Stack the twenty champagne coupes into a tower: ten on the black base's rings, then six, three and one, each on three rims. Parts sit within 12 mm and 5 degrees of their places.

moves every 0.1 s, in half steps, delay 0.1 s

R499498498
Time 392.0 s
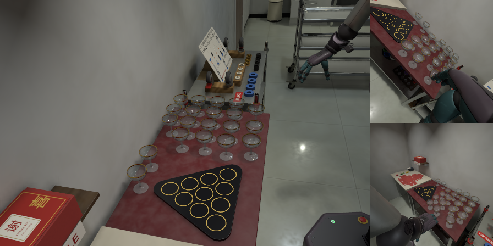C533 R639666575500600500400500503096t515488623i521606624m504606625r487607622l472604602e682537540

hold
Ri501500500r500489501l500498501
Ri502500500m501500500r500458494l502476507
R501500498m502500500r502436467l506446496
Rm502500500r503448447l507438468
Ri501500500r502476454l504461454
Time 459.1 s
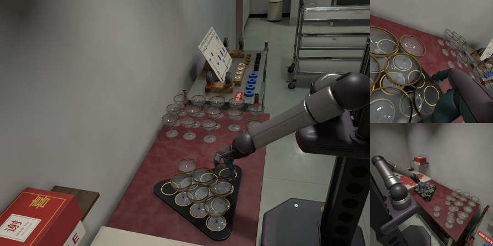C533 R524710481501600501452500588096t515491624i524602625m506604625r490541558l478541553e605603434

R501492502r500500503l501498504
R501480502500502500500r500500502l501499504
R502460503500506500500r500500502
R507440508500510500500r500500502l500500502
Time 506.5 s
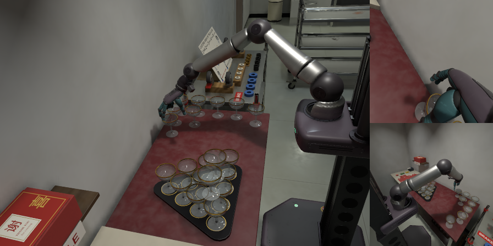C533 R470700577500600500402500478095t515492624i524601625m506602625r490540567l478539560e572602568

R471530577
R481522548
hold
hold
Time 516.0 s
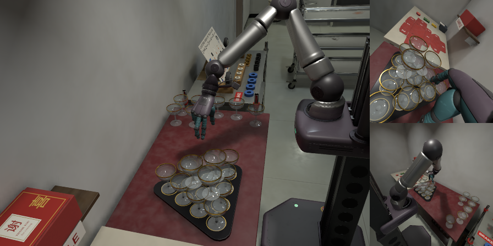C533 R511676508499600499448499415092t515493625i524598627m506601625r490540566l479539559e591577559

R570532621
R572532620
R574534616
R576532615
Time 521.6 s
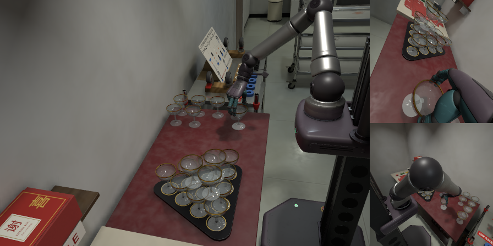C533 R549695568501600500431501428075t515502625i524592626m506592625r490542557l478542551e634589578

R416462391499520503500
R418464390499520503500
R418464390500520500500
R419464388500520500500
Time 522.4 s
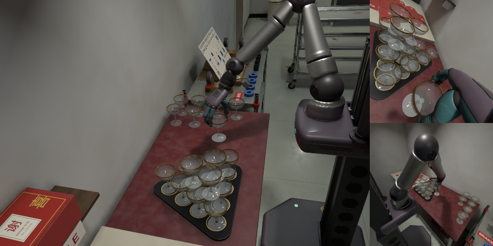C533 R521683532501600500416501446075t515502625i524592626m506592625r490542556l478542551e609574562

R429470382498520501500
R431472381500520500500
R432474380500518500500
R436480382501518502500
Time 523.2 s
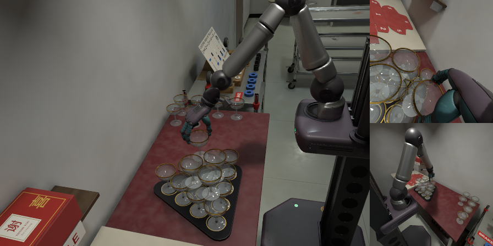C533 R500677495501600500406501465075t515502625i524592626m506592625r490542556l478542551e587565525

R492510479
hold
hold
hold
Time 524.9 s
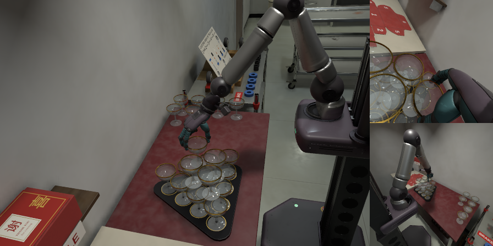C533 R499680490500600500405500468075t515502625i524592626m506592625r490542556l478542551e583565518

R502518496t499514501i499492501m501492500
Rt500505500i500497500m500497500
R503502501t500499500i500501500m500501500
Rt501497500i500503500m500503500
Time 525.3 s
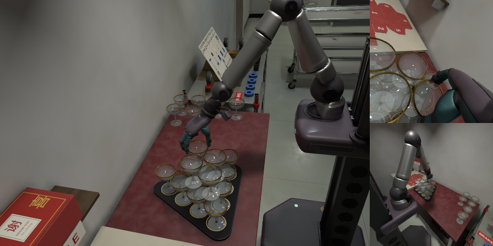C533 R499684489499600500405499468076t515501625i524592626m506593625r490542556l478542551e581566517

Rt500496500i500505500m500505500
Rt500490499i500508500m500512500r500500503l500499501
Ri500506500m500510500r500499504l501498505
Ri500505499m500506500r500498507l500499504
Rl500499503
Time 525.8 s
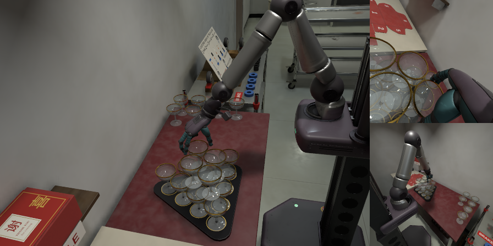C533 R499684489499600500405499468096t515491624i524602626m506604625r490542559l478541553e581566517

R503490501r500500503l500500502
R503476501r500500502
R501456506r500500502l500500502
R501438513r500500502
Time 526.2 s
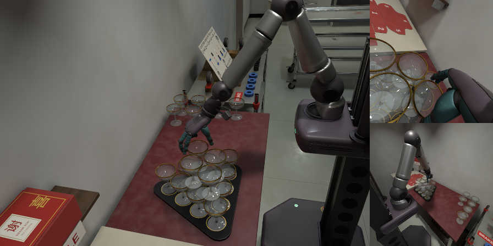C533 R499683489499600500405499468096t515489624i524604625m506605625r490541564l478540557e582566517

R502440536l500500502
R502458568r500500501
R502484603
R499504630l501499501
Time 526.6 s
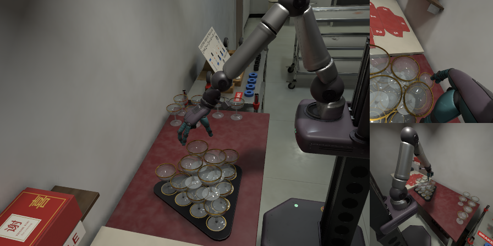C533 R499674493499600501405499468096t515489624i524604625m506605625r490541566l478540559e588563519

R499516642t500502500i500497501m500499500
R499522646t500508502i500494502m500495501r500500499l501500499
R500526648t500502501i500498501m500497500r499500500l501500500
R500528648r500500501l500500501
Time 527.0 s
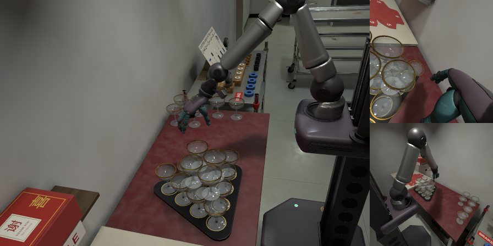C533 R498676515499600501405499468095t515492624i524601626m506603626r490540566l479539559e590566536

R500532648i500502499r500500501l500500501e508542593
R500532648499502498500e507546588
R499534646e507550584
R499534646i500504499e509556583
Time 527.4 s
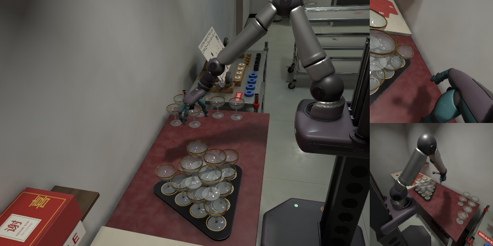C533 R498681539499600500405499468093t515492624i524599626m506602625r490540567l479539560e591573552

R499536646e507558579
R499536646i500504499
R499538646
R501540645i500499500
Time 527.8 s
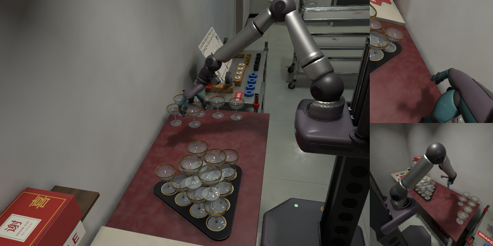C533 R497687563500600500405500469095t515492624i524602626m506602625r490540567l479539560e593582565

R500544643
R499546642
R500550636
R500554627
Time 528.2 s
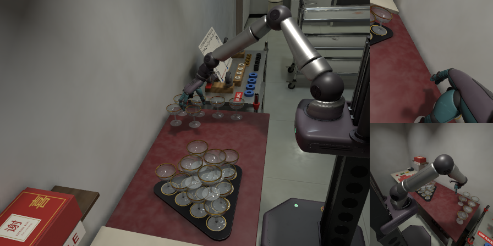C533 R497694587500600500405500469095t515492624i524601626m506602625r490540567l479539560e593594576

R501554606
R501548573
R501534541
hold
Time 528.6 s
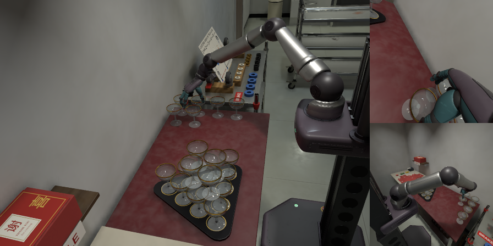C533 R497703606500600500405500469095t515492624i524601626m506602625r490540567l479539560e591608583

R502506503
hold
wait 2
R501498497
R500498496
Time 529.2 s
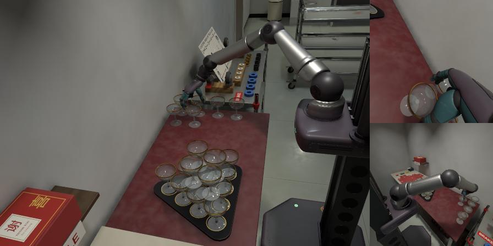C533 R497705608500600500405500469095t515492624i524601626m506602625r490540567l479539560e590611584

hold
R500496496
hold
hold
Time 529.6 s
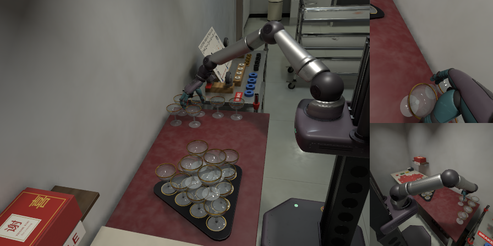C533 R497705608500600500405500469095t515492624i524601626m506602625r490540567l479539560e590611584

hold
R501514497
R502528499
R502540499
R502540499t500506500i500494500m501494500
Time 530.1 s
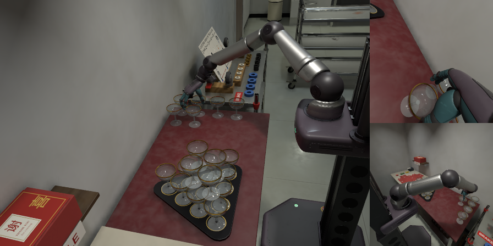C533 R497707608500600500405500469095t515492624i524601626m506602625r490540567l479539560e590612584

R501530497t500512500i500488500m501488500
R501520497t500512500m500488500
Rt500511500i500503500m500488500
Rt500506501i500500501m500499500r500500499l500500499
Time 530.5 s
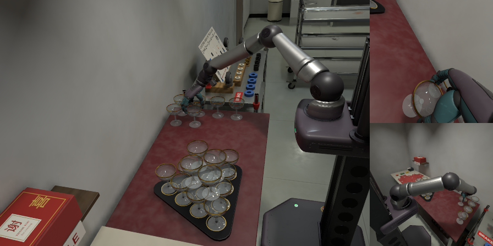C533 R496713608500600500405500469079t515499624i524592625m507593625r490540567l479539560e589615585

Rt501514502i499495501m500496500r500500497l500500497
Rt501521501i499489500m500492499
Rm500490499r500500497l501500497
Rt500520500i500491500m500489499r500500497l501501498
R501494495i500491501r500500497l501501498
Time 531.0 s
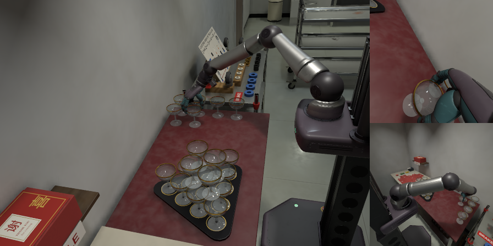C533 R497713608500600500405500469076t515502625i524593626m506593625r490540564l479539557e589616586

R500480493500502500500r500500497l500500498
R498458476500510500500t501520500r500500497l500500498
R493430456500520500500
R489412425500530500500r500501497l500501498
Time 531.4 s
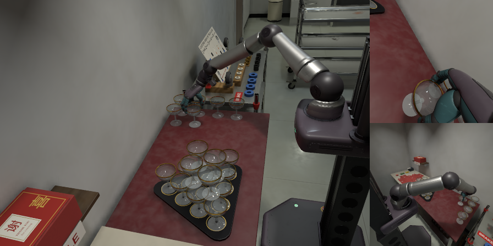C533 R496711607500600500404500470076t515502625i524593626m506593625r490540560l479540554e589613585

R485406402500538500500
R483410387500542500500
R481414379500546500500r500501499l500501499
R482420377500546500500
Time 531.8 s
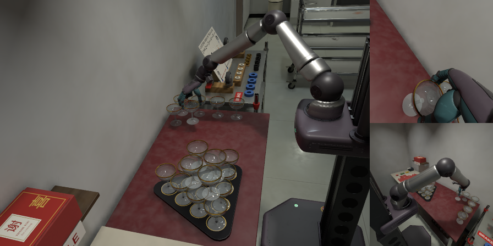C533 R494697593500600500401500489076t515502625i524593626m506593625r490541557l478541552e589594574

R480424373500546500500
R480428373500546500500r499501499l500500499
R480430373500546500500
R481432375500546500500e470442309
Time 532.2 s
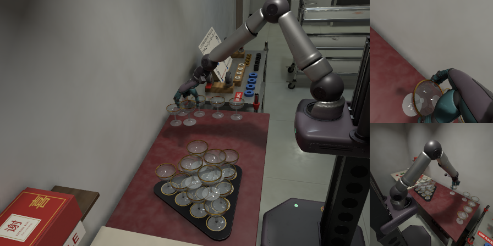C533 R490685573501600500401501515076t515502625i524593626m506593625r490542557l478542551e582576550

R481432375500546500500e483458316
R480434373500546500500e494472326
R479436371500546500500e502484337
R477436368503546501500e509494349
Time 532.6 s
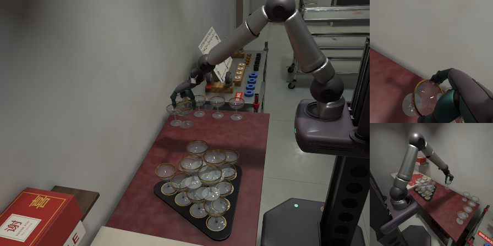C533 R487674552501600499408501540076t515502625i524593626m506593625r490542556l478542551e579568520

R476436366503548501500e511504364
R477438365503548501500
R477440365501548502500i498490501r500501499
R479444364500548500500
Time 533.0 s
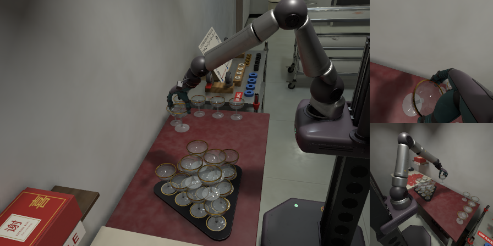C533 R483664531500600500422500563076t515502625i524593626m506593625r490542556l478542551e580568497

R478446362500548500500
R480450361500546500500
R479456360500546500500
R481470368500546500500
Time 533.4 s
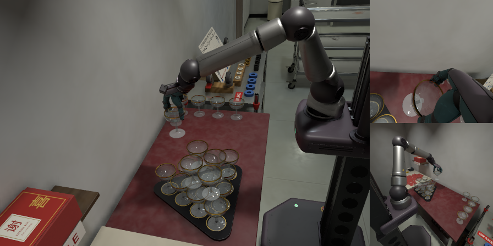C533 R479655508500600500442500581076t515502625i523593626m506593625r490543556l478542551e580572482

R483494383500546500500
R488526408500546500500
R493566440500546500500
R497600467499548498500
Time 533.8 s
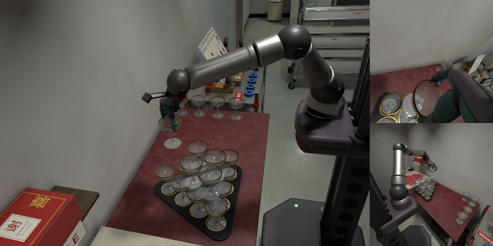C533 R475653488500600500465500594076t515502625i523593626m506593625r490543556l478542551e574582471

R499620487499548498500
R502616496500544500500
R503592501500536500500
R505560501498526501500
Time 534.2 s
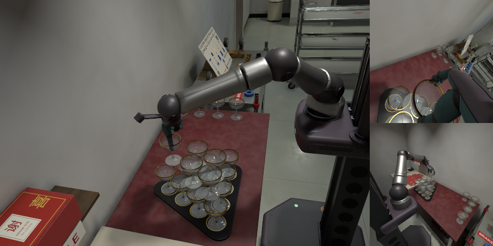C533 R474671483501600500491500600076t515502625i523593626m506593625r490543556l478542551e565596465

R504530502
hold
hold
hold
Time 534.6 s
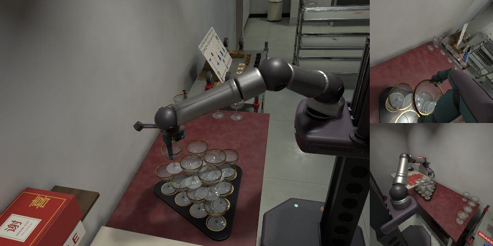C533 R475679483500600500503500600076t515502625i523593626m506593625r490543556l478542551e561601465

hold
hold
hold
R503496505
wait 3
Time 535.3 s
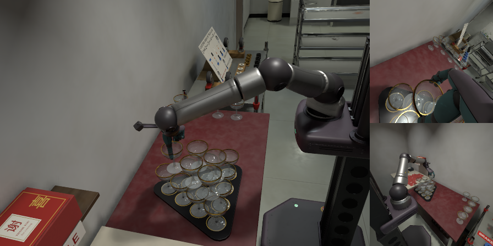C533 R475679484500600500503500600076t515502625i523593626m506593625r490543556l478542551e561601465

hold
R509502499t500519500m501489500
R515508498
R517516497
R517520497
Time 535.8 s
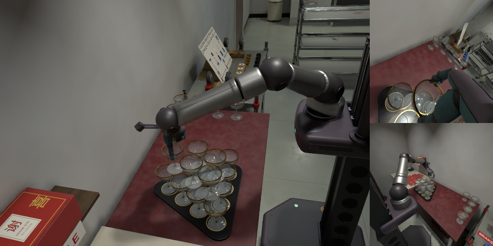C533 R476680483500600500503500600076t515502625i523593626m506593625r490543556l478542551e562601464

R512518500
R507516500t500514500i500493500m500492499
Rt500505500i500498500m500497500
R503502501t500499500i500501500m500501500
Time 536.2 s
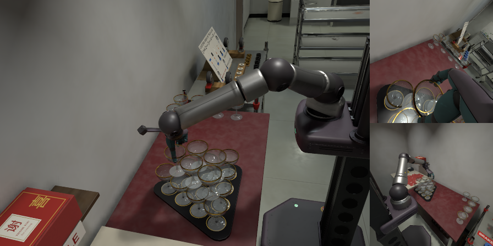C533 R477683483500600500503500600076t515502625i524592626m506593625r490543556l478542551e563601463

Rt500497500i500504500m500503500
Rt500495500i499502501m500505500
Rt500490499i500510499m500512500r500498504l501499504
Ri500507499m500509500r500499504l500499503
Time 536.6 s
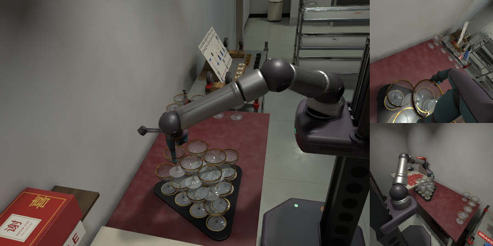C533 R477683483500600500503500600085t515497624i523596626m507597625r490543556l478542551e562601463

Rr500498507l501498506
Ri500501500l500499503
R503488501i500501500r500500504
R503474501r500500502l500500502
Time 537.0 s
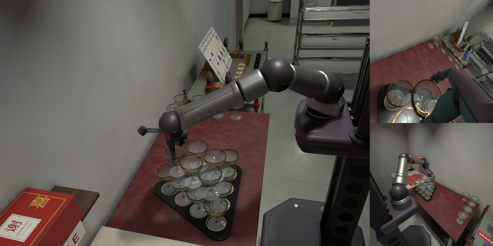C533 R477683483500600500503500600096t515490623i524604625m507605625r490541563l478539556e562601463

R505452504r500500502
R508430509r500500502
R519428528r500500502l501500502
R535444556
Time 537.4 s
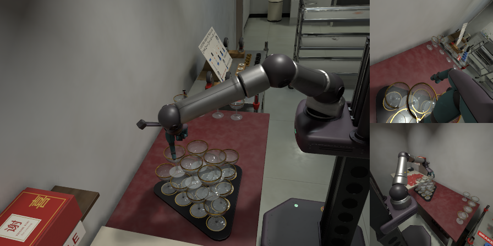C533 R478676484500600500503500600096t515490623i524604625m507605625r490541565l478539558e564598464

R552470585r500499501
R565494608
R573510622t500505501i500499500m500499500
R576520627t500510502i500497501m500497500r500500498l500500499
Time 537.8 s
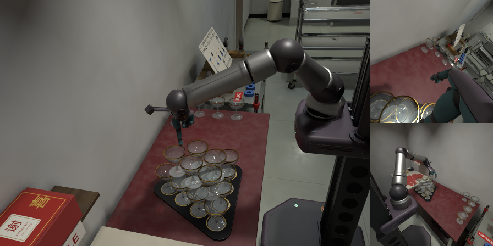C533 R485671497500600499503501600096t515490624i524604625m507605625r490540566l479539559e570588467

R577526629t500504501i500499500m500499500r500500499l500499500
R577528629t500498500i500499500m500498500
R577530629r500500501l500500501
R579532628i500503499
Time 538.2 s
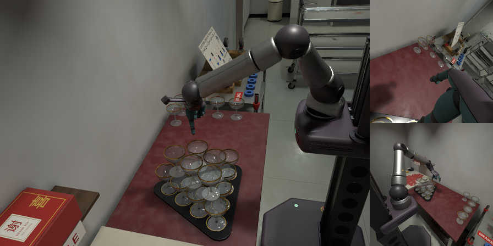C533 R498676518500600499503501600092t515494625i523598627m507603625r490540565l478539559e575580473

R579532628502502499500
R579532628
R577532629
R577532629
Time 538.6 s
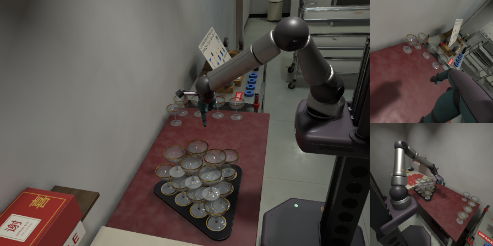C533 R510681539501600500503500600094t515492624i523599626m507602625r490540566l478539560e575577478

R578532626
R578532626
R578534626
R577534629
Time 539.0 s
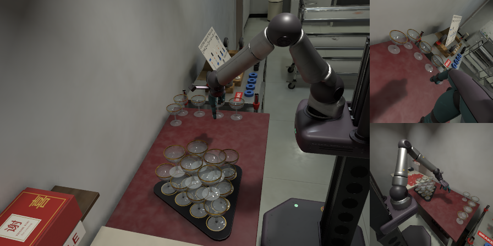C533 R522687560501600500503500600094t515492624i523599626m507602625r490540566l478539560e573576486

R577534629
R577534629
R578534626
R576534627501500502500
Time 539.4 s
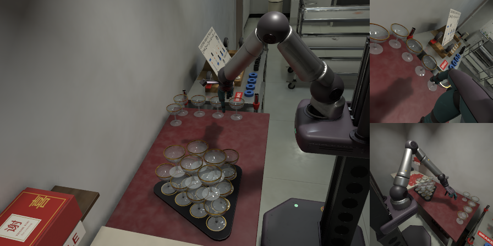C533 R534693581501600500503500600094t515492624i523599626m507602625r490540566l478539560e567577498

R576534627
R576534627
R574534624
R571534614
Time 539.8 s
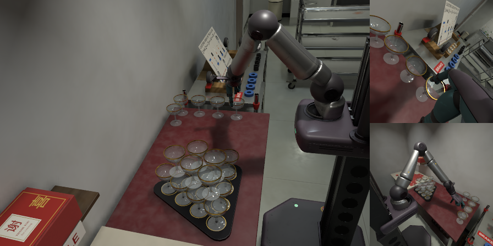C533 R546698602500600500503500600094t515492624i523599626m507602625r490540566l478539560e563580515

R558532591
R539528563
R523522535
hold
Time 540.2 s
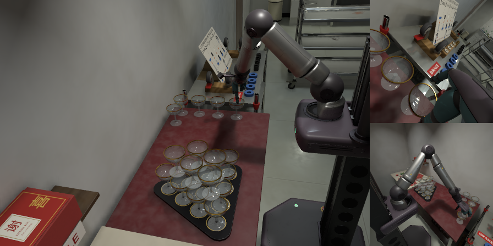C533 R555704616500600500503500600094t515492624i523599626m507602625r490540566l478539560e563583532

hold
hold
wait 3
R501500497
hold
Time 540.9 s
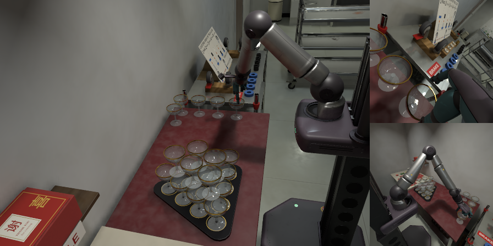C533 R556705618500600500503500600094t515492624i523599626m507602625r490540566l478539560e563585534

hold
hold
R502514499
R500528500
R500540500
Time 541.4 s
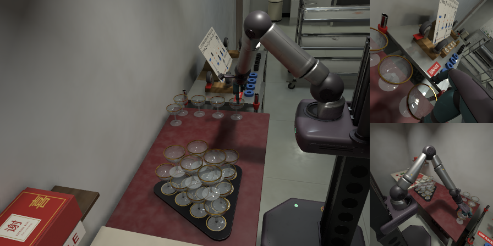C533 R556705617500600500503500600094t515492624i523599626m507602625r490540566l478539560e562585534

R500540500t500506500i500499499m500494500
R502530499t500512500i500493499m500488500
R502520499t500511500m500488500
Rt500510500i501504499m500488500
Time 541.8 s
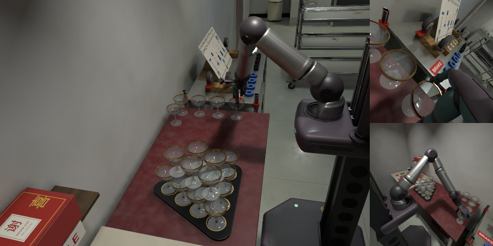C533 R555712617500600500503500600084t515498625i523597627m506596625r490540566l478539560e558591535

Rt500503501i500507500m500499500
Rt500511501i500501501m500496500r500500497l501500498
Rt501519501i499492502m500492500
Rt501520501i500491502m500490500r500500497l501501497
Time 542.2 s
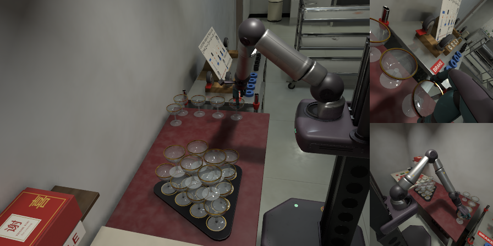C533 R555713617500600500503500600081t515501625i524600626m506594625r490540566l478539560e557592536

Rt500519500i500492501m500487499r500500497l501500497
R502494499t500518500r500500497
R501482495500498500500r500500497l500500498
R497464479500496500500i499495500r500500497l500500498
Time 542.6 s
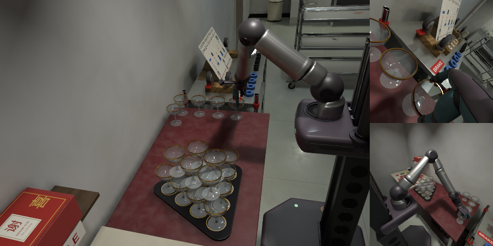C533 R555713617500600500503500600077t515503625i524596627m507594625r490540562l479539556e557592535

R487448450500494500500
R478440418500490500500r500501497l500501498
R469442391500486500500
R468444377500484500500t500518499i500494501m500487499l500501498
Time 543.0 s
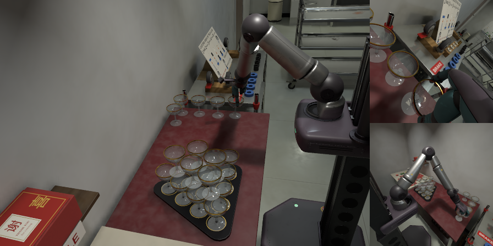C533 R554706611500600500500500600075t515504625i523595626m506593625r490540559l479540554e560585528

R466450369500484500500
R467452367500484500500r500501499l500501498
R466456365498484501500
R464456366498484501500e561464390
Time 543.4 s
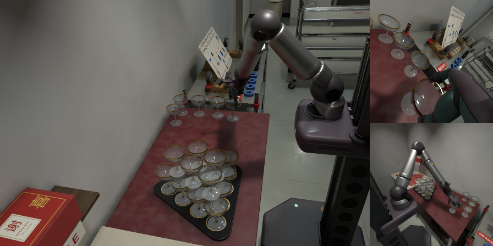C533 R548698590500600501491499600075t515504625i524595626m506593625r490541557l478541552e565578508

R465458368498484501500r499501499e570466397
R465460368500484500500e576470403
R467460367500484500500
R466462365500484500500
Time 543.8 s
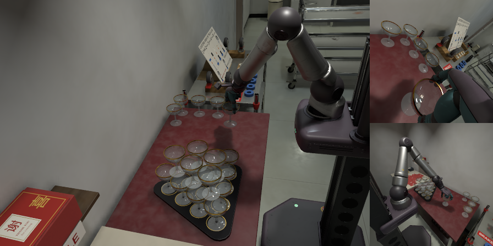C533 R542691568500600500482500598075t515504625i524595626m506593625r490542556l478542551e575572490

R466462365499484498500
R466464365499484498500
R466464365498482501500
R467466364498482501500
